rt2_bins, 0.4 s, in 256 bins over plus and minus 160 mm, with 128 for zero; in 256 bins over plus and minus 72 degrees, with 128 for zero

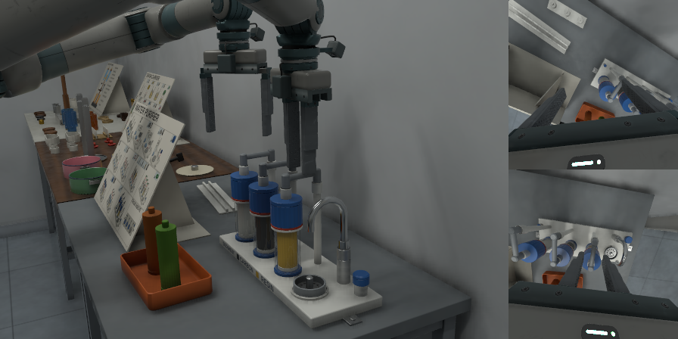R 680 12 222, 0 0 -100, 30 -95 0, 42. L 595 245 248, 0 -1 -100, 81 -59 0, 128. Base. Camera 476 -868 468, 13 95 -27, 99 -15 -4

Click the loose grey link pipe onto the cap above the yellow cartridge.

0 128 89 172 128 128 128 49 128 128 128 128 128 128 0 128 128 128
